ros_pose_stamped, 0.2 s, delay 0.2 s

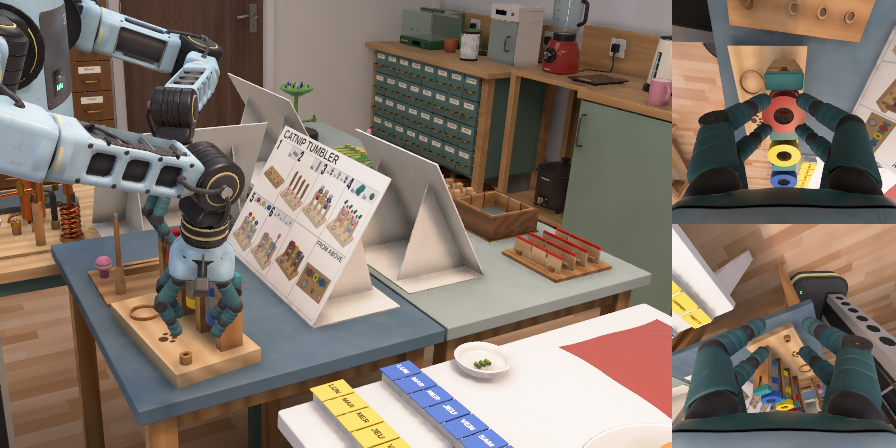R 332 -341 171, -10 19 -98, -100 -1 10, 36, tips 18 -26 131, 19 26 131, -19 26 131, -19 -26 131. L 295 -10 168, -1 0 -100, 89 45 -1, 25, tips 19 20 130, 19 -21 130, -19 -21 131, -19 21 130. Base. Camera 361 -1252 661, 16 92 -36, 99 -16 4
right_pose: {position: {x: 0.3321, y: -0.3406, z: 0.1707}, orientation: {x: -0.704, y: 0.702, z: 0.102, w: 0.033}}
right_gripper: {position: 0.0364}
right_thumb: {thumb_x: 0.0182, thumb_y: -0.0263, thumb_z: 0.1308}
right_index: {index_x: 0.0186, index_y: 0.0263, index_z: 0.1311}
right_middle: {middle_x: -0.0186, middle_y: 0.0256, middle_z: 0.1311}
right_ring: {ring_x: -0.0186, ring_y: -0.0256, ring_z: 0.1305}
left_pose: {position: {x: 0.2946, y: -0.0103, z: 0.1675}, orientation: {x: -0.524, y: -0.851, z: 0.002, w: 0.006}}
left_gripper: {position: 0.0250}
left_thumb: {thumb_x: 0.0193, thumb_y: 0.0199, thumb_z: 0.1298}
left_index: {index_x: 0.0186, index_y: -0.0214, index_z: 0.1301}
left_middle: {middle_x: -0.0186, middle_y: -0.0212, middle_z: 0.1307}
left_ring: {ring_x: -0.0186, ring_y: 0.0210, ring_z: 0.1299}
base: {forward: 0.0000, left: 0.0000, turn_left: 0.000}

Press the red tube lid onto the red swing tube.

right_pose: {position: {x: 0.3317, y: -0.3405, z: 0.1709}, orientation: {x: -0.704, y: 0.702, z: 0.102, w: 0.033}}
right_gripper: {position: 0.0363}
right_thumb: {thumb_x: 0.0182, thumb_y: -0.0266, thumb_z: 0.1308}
right_index: {index_x: 0.0186, index_y: 0.0264, index_z: 0.1310}
right_middle: {middle_x: -0.0186, middle_y: 0.0258, middle_z: 0.1309}
right_ring: {ring_x: -0.0186, ring_y: -0.0252, ring_z: 0.1306}
left_pose: {position: {x: 0.2939, y: -0.0102, z: 0.1543}, orientation: {x: -0.524, y: -0.851, z: 0.002, w: 0.005}}
left_gripper: {position: 0.0098}
left_thumb: {thumb_x: 0.0170, thumb_y: -0.0075, thumb_z: 0.1167}
left_index: {index_x: 0.0216, index_y: 0.0216, index_z: 0.1012}
left_middle: {middle_x: -0.0156, middle_y: 0.0229, middle_z: 0.0996}
left_ring: {ring_x: -0.0156, ring_y: -0.0210, ring_z: 0.1019}
base: {forward: 0.0000, left: 0.0001, turn_left: 0.000}
